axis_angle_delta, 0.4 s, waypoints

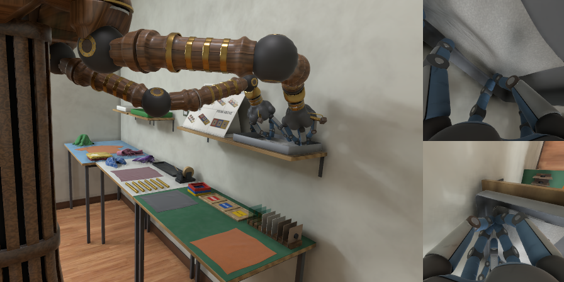R 861 -402 432, 55 9 -83, -58 76 -30, 0, tips 0 -8 179, 15 3 177, 2 7 179, -10 1 178. L 877 -216 434, 55 -7 -84, -83 9 -55, 0, tips 0 11 182, 116 0 177, 0 -7 182, -115 0 177. Base. Camera -210 -1042 627, 65 74 -17, 76 -65 5

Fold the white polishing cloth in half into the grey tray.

right position: 0.7 0.0 -0.3; thumb: 0.0 2.5 -1.7; index: -3.1 -0.3 -2.2; middle: -0.2 -3.5 -2.9; ring: 3.4 -0.1 -2.5
left position: 0.6 0.0 -0.2; rotation: -0.72 -0.55 0.42 0.1; thumb: 0.0 -3.0 -2.1; index: 0.0 0.0 0.0; middle: 0.0 4.1 -3.0; ring: 0.0 0.0 0.0
base: 0.0 0.0 0.0
